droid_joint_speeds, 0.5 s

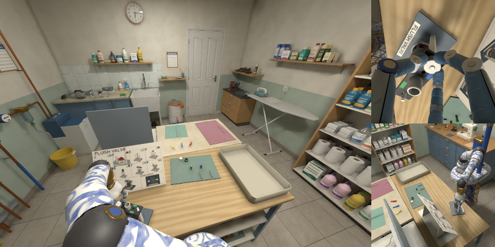R joints -77 48 -50 87 39 64 39, 427 370 972, 0 0 -100, 94 -35 0, 18, tips 0 -17 146, 14 2 145, -10 16 146. Torso joints 575. Base. Camera 28 129 1624, 83 -22 -51, -25 -97 0

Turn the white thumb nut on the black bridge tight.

[0.00, 0.00, 0.00, 0.00, 0.00, 0.00, 0.00, 0.83, -0.002, -0.034, 0.015, 0.042, -0.001, 0.017, -0.027, 0.047, 0.022, 0.000, 0.000, 0.000, 0.000]
